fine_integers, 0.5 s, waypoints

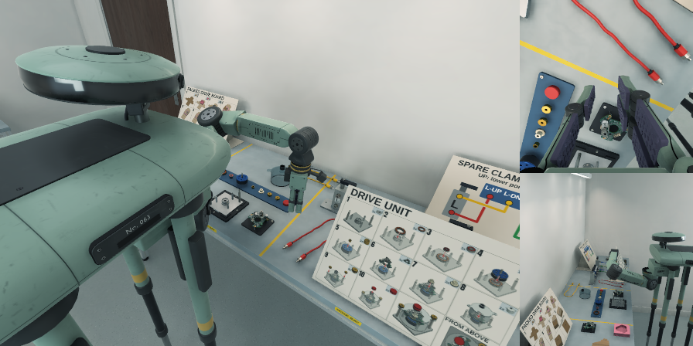R 511 -218 109, 1 0 -100, -95 -32 -1, 30. Base. Camera -143 -449 681, 72 42 -55, 51 -86 2
51054,-21832,10853,-25471,18323,-104,2963,0,0,0

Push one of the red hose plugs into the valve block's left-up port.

42342,-24008,8413,-30580,6989,-39,2963,4,-21,-1
